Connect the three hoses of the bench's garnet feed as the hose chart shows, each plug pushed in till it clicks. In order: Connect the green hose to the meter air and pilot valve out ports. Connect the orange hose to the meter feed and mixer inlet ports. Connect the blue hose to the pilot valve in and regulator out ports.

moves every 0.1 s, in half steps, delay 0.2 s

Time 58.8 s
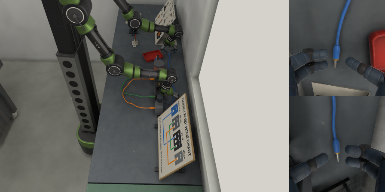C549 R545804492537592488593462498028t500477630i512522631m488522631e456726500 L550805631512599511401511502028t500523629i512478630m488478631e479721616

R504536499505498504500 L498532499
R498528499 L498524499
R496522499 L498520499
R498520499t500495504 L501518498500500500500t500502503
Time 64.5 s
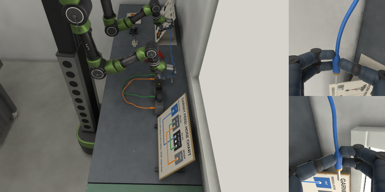C549 R540744495579562496562421499005t500491623i512512630m488513630e429734501 L547745628578562512437577508005t500511623i512489630m488488631e437734612

B468498524
B459498531
B459498530
R491496501 B469499522
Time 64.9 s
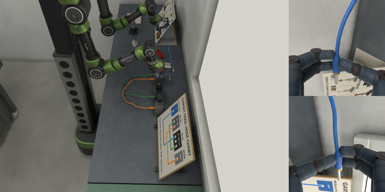C549 R535745503578562500562422502005t500491623i512512630m488513630e424734502 L535745635576562516436577505005t500511623i512489630m488488631e428734613

B486500511
hold
hold
hold
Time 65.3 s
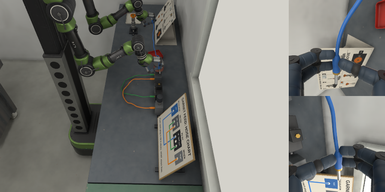C549 R522743512579561504560420506005t500491623i512512630m488513630e415734505 L515743644577561520438578501005t500511623i512489630m488488631e411734616

hold
hold
hold
hold
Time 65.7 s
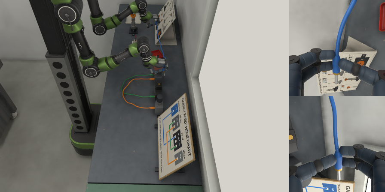C549 R528745511578562504562422505005t500491623i512512630m488513630e416734505 L521745643576562520436577501005t500511623i512489630m488488631e412734616

hold
hold
hold
hold
